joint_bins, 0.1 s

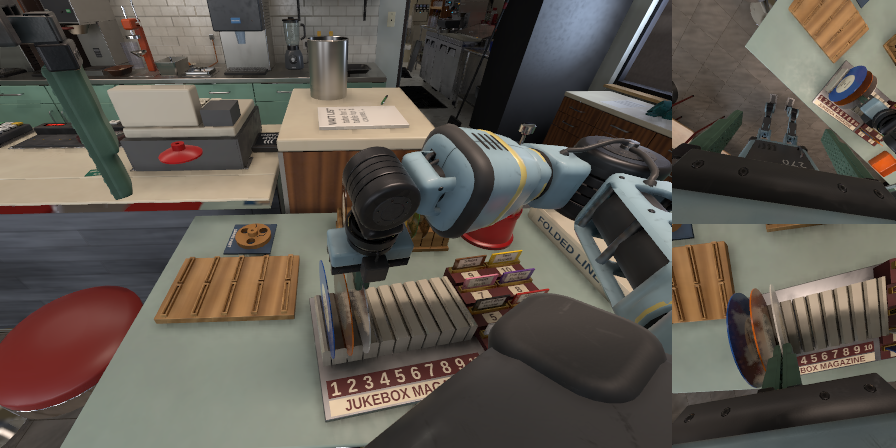R joints 109 58 -84 132 82 -96 96, 393 -248 185, 18 -8 -98, -38 -93 0, 1. L joints 138 16 -69 92 -59 115 -92, 362 48 466, 0 0 -100, 0 -100 0, 110. Torso joints 464. Base. Head -32 38. Camera 149 -46 554, 67 -42 -62, -53 -85 0

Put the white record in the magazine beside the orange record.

128 128 128 128 128 128 128 46 128 128 128 128 128 128 128 255 128 128 128 128 128 128
